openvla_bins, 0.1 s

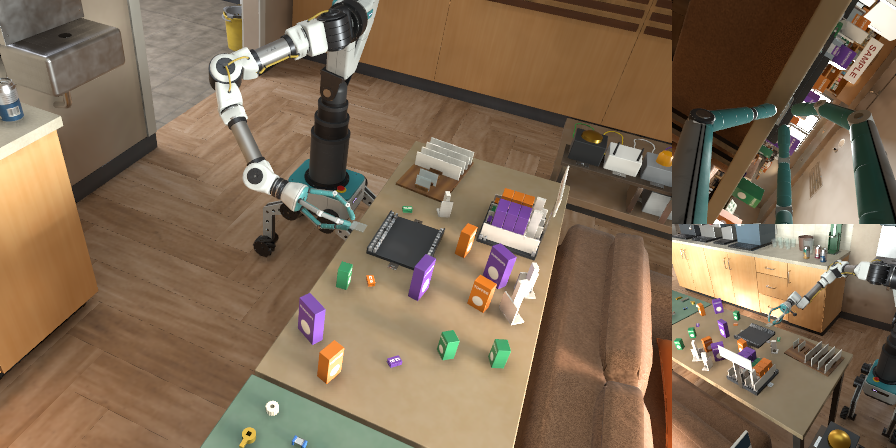R 34 -5 1567, 89 44 -15, 24 -71 -66, 22, tips 0 -17 199, 15 8 199, -15 9 199. Base. Camera 1781, 8 -77 -63

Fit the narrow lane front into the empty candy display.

129 129 128 128 128 128 26 128 130 127 126 127 128 130 127 128 128 128 128
